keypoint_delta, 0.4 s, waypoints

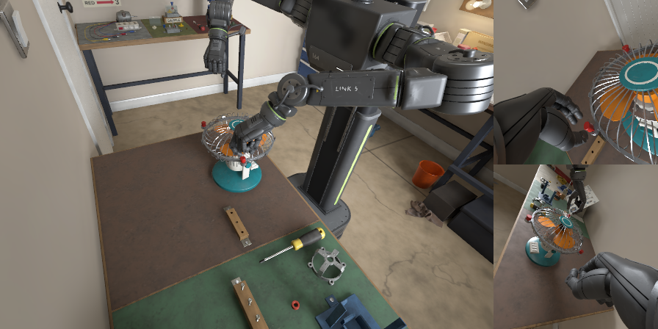R -73 409 878, 0 100 0, -14 0 -99, 0, tips 29 55 85, 17 35 54, 5 33 53, -8 31 50, -18 32 46. L 24 441 524, -1 100 0, 99 1 15, 18, tips 13 -25 104, 20 -56 105, 5 -55 105, -8 -34 55, -18 -32 50. Base. Camera 651, 4 68 73, 100 -6 0

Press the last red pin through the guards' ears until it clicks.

R500500500t500500500i500500500m500500500r500500500l500500500 L510491490489501482489496533t500502500i500500500m500500500r500500501l500500499 B500500500
